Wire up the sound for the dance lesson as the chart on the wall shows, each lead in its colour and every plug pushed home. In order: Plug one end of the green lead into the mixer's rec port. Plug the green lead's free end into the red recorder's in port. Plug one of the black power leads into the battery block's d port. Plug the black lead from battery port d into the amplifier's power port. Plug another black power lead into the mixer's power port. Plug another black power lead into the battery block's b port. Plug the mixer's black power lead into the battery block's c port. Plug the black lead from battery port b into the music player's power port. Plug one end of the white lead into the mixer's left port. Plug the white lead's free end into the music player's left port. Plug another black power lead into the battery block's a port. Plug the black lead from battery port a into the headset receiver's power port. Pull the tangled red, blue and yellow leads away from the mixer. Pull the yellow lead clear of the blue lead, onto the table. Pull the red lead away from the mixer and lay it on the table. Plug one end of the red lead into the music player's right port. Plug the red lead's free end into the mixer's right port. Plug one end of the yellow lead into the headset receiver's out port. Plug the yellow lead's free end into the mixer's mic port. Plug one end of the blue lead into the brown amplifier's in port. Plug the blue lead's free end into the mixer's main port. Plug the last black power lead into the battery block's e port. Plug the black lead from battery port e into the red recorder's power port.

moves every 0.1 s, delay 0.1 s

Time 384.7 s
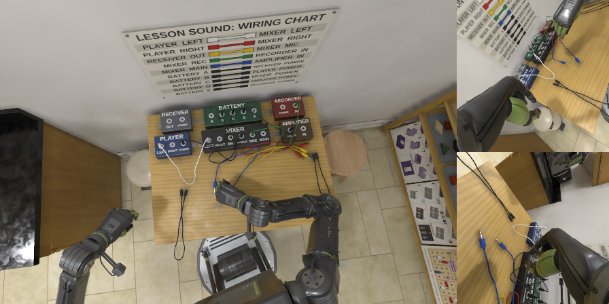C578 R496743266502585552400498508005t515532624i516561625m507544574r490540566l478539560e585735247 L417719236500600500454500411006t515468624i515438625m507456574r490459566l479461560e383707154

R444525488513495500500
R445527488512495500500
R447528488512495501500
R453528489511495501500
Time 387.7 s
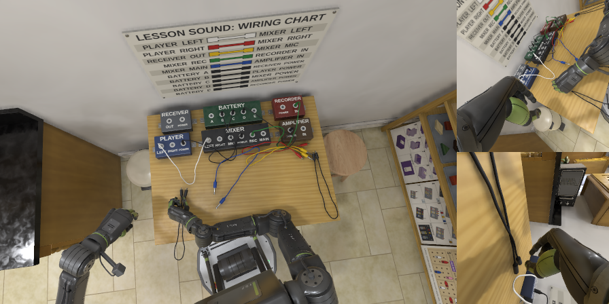C578 R448774257493562578400497493005t515532624i516561625m507544574r490540566l478539560e549751233 L417719236500600500454500411006t515468624i515438625m507456574r490459566l479461560e383707154

R501505499
R501505500
R500504500
R501504499
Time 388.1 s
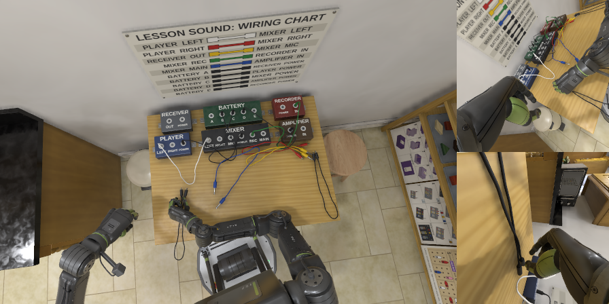C578 R448776257493562578400497493005t515532624i516561625m507544574r490540566l478539560e549751232 L417719236500600500454500411006t515468624i515438625m507456574r490459566l479461560e383707154

R501505499
R501505500
R501504499
R501504499
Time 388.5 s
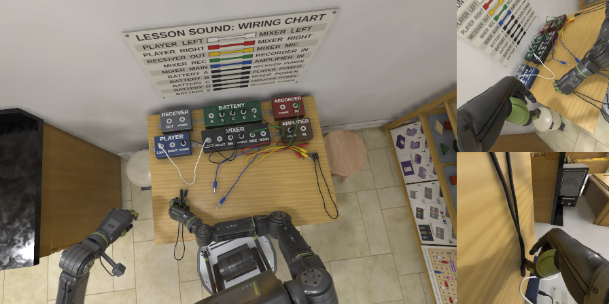C578 R447779258493562578400497493005t515532624i516561625m507544574r490540566l478539560e549752231 L417719236500600500454500411006t515468624i515438625m507456574r490459566l479461560e383707154

R501505499
R501505500
R501504500t501499501
R501503500
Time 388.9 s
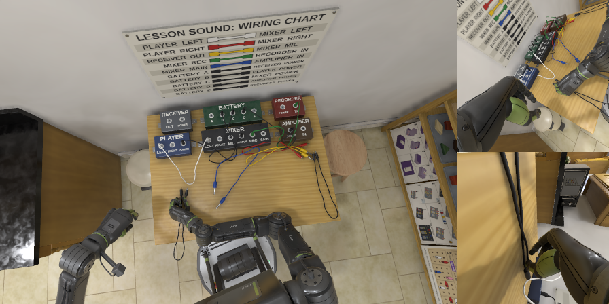C578 R447781257493562578400497493005t514533624i516561625m507544574r490540566l478539560e550752230 L417719236500600500454500411006t515468624i515438625m507456574r490459566l479461560e383707154

hold
R502502500
Rt503499500
Ri500501500
